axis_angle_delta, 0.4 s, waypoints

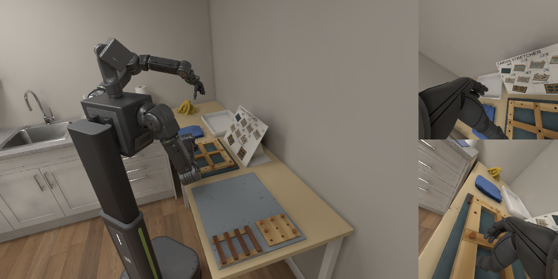R 442 -51 902, 1 3 -100, 92 39 2, 35, tips 12 16 104, 20 63 105, 6 63 105, -8 33 53, -18 34 47. L 550 -90 1277, 0 0 -100, -100 0 0, 81, tips 13 10 103, 18 -89 104, 3 -90 105, -11 -90 102, -24 -88 86. Base. Camera -522 -829 1682, 73 48 -48, 50 -86 -8

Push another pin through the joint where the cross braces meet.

right position: -5.7 -15.8 0.2; rotation: -0.02 0.02 -1.00 24.6; gripper: 3.5; thumb: 0.0 0.0 0.0; index: 0.0 0.0 0.0; middle: 0.0 0.0 0.0; ring: -0.1 0.1 0.2; little: 0.1 -0.1 0.3
left position: 0.0 -0.1 0.0; rotation: 0.94 -0.32 0.09 0.1
base: 0.0 0.0 0.0
